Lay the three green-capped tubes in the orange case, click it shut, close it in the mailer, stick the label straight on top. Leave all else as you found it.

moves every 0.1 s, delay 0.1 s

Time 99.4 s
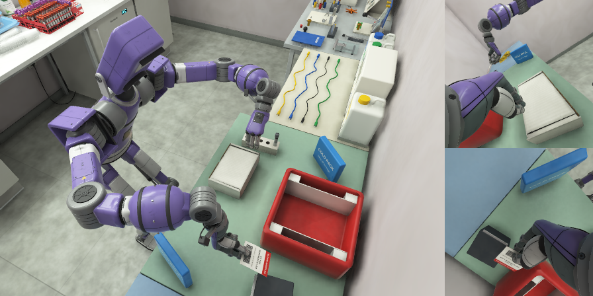C549 R515704331584548473455588515000t515538624i523550625m506551624r490542556e415664344 L527712440495599487535514593000t514458624i521449626m505449625r488449622e501686526

R495499559501502502500
R495500559501502501500
R496502559501502501500
R495504558501502501500e519491512
R495505559501502501500e522490515
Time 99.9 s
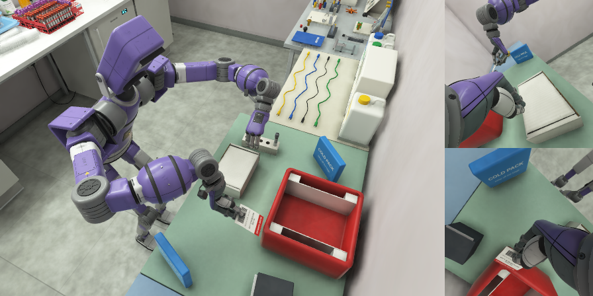C549 R512704362581550470453587517000t515538624i523550625m506551624r490542556e420660347 L527712440495599487535514593000t514458624i521449626m505449625r488449622e501686526

R495507557501502501500
R496508557501502502500
R496509557501502502500
R495511558501502501500
R495512557501502501500e530497529
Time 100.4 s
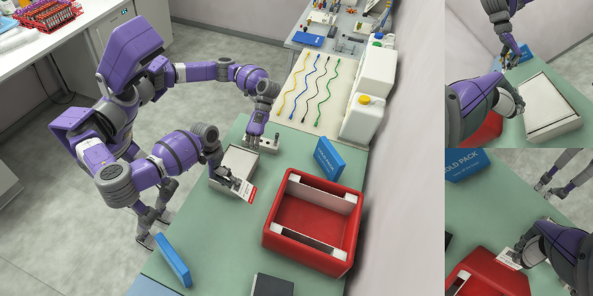C549 R510708392579552467452586520000t515538624i523550625m506551624r490542556e433657356 L527712440495599487535514593000t514458624i521449626m505449625r488449622e501686526

R495512556501502501500e530497533
R495512557500502501500e530497537
R495512555500502501500
R497509545
R497508533501501501500
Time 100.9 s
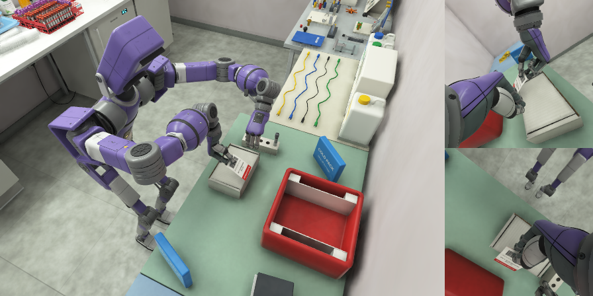C549 R507713418577553464452585522000t515538624i523550625m506551624r490542556e449656374 L527712440495599487535514593000t514458624i521449626m505449625r488449622e501686526

R498504518 Lt501496499
hold
hold
R500500500
hold
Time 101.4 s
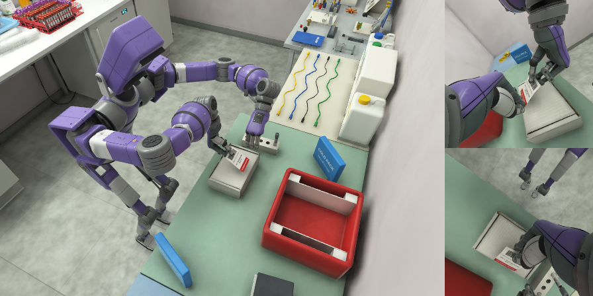C549 R506716430576554463451584523000t515538624i523550625m506551624r490542556e453657381 L527712440495599487535514593000t515458624i522449626m505449625r488449622e501686526

R501503500500501500500
R501507499501504500500t500508498m499496498r500501500
R501510499
R500512499
R499513500
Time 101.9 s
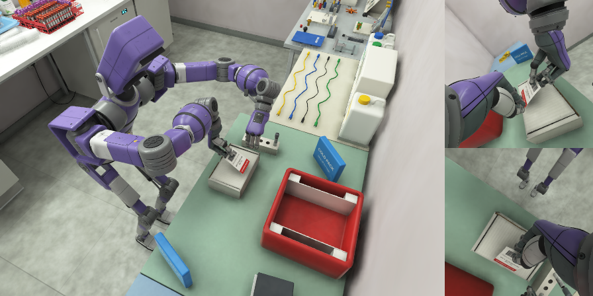C549 R507718430575554461452584525000t515538624i523550625m506550624r490543556e454658381 L527712440495599487535514593000t515458624i522449626m505449625r488449622e501686526

R499512501 L500500499
R498510502 L494504488
R497508501 L488510474
R498506500 L484517467e504505483
L483521467
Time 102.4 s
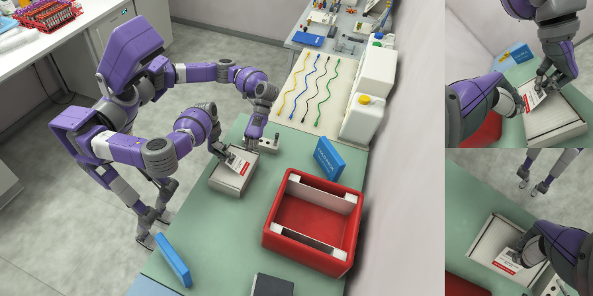C549 R506724430575554461452584525000t515538624i523550625m505550624r490543556e455662381 L524714435495599487535514593000t515458624i522449626m505449625r488449622e502687523

L488523478t501497499
L493525489
L498520497
L499515500
L500512500
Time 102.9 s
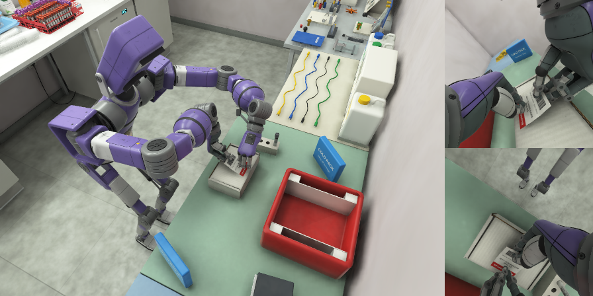C549 R506725430575554462452584525000t515538624i523550625m505550624r490543556e455662381 L519725425495599488535513593000t515458624i522449626m505449625r488449622e503692518

L500511500
L500508500t500496499
hold
L500507500t501490496i499507497m500502499
Lt502485493i499511495m500504498
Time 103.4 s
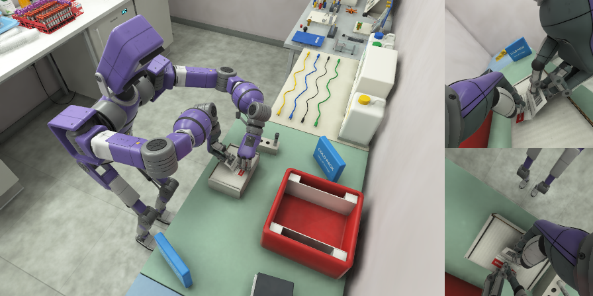C549 R506725430575554461452584525000t515538624i523550625m505550624r490543556e455662381 L519728425495599487535514593000t515457624i522448626m505449625r488449622e502693518

Rt500508498m500497499 Lt502486494
Rt500503499i500498499m500499499 Lt501487494i499509496
Rt500499500i500501500m500501500 Li498509496
Rm500501500 Lt502488495
Rt500498500i500502500m500502500 Li498510496
